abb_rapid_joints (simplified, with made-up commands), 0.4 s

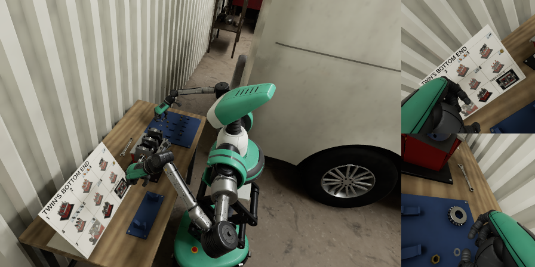R joints 99 72 -107 81 126 -48 -58, 540 -381 42, 0 1 -100, 64 77 1, 9, tips 18 29 106, 18 64 108, 7 43 74, -10 40 66, -21 39 59. L joints 101 101 -63 134 90 -81 33, 381 339 282, 0 1 -100, -100 1 0, 22, tips 15 -21 124, 15 -73 125, 6 -43 74, -10 -40 66, -21 -39 60. Torso joints 230. Base. Camera 96 935 1112, 9 -77 -63, -96 -23 14
T_ROB_R: MoveAbsJ [98.5,71.8,-107.4,80.9,125.5,-48.5,-58.0], v10, fine, tool0;
T_ROB_R: g_MoveTo 9.1;
T_ROB_R: Set_thumb [17.5,29.3,106.5];
T_ROB_R: Set_index [17.8,63.9,107.7];
T_ROB_R: Set_middle [6.6,43.0,74.0];
T_ROB_R: Set_ring [-9.7,40.2,65.7];
T_ROB_R: Set_little [-21.5,39.1,59.4];
T_ROB_L: MoveAbsJ [100.8,101.3,-63.1,134.1,90.1,-80.8,33.5], v10, fine, tool0;
T_ROB_L: g_MoveTo 22.2;
T_ROB_L: Set_thumb [15.4,-20.7,123.8];
T_ROB_L: Set_index [15.3,-72.5,125.2];
T_ROB_L: Set_middle [6.2,-43.4,74.1];
T_ROB_L: Set_ring [-10.0,-39.8,66.0];
T_ROB_L: Set_little [-21.3,-38.8,59.8];
Set_torso [230.3];
Set_base [0.0,0.0,0.0];

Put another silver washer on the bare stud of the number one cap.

T_ROB_R: MoveAbsJ [95.3,70.3,-107.8,78.2,128.0,-45.9,-61.9], v80, fine, tool0;
T_ROB_R: g_MoveTo 9.5;
T_ROB_R: Set_index [17.3,63.4,107.5];
T_ROB_R: Set_middle [6.6,43.1,74.2];
T_ROB_R: Set_ring [-9.7,40.2,65.8];
T_ROB_R: Set_little [-21.3,39.1,59.5];
T_ROB_L: MoveAbsJ [100.7,101.4,-63.2,134.2,89.9,-80.7,33.5], v10, fine, tool0;
T_ROB_L: Set_thumb [15.5,-20.7,123.8];
T_ROB_L: Set_index [15.2,-72.9,125.1];
T_ROB_L: Set_middle [6.0,-43.6,73.4];
T_ROB_L: Set_ring [-10.0,-39.7,66.0];
T_ROB_L: Set_little [-21.0,-38.8,59.9];
Set_base [-0.1,0.1,0.0];
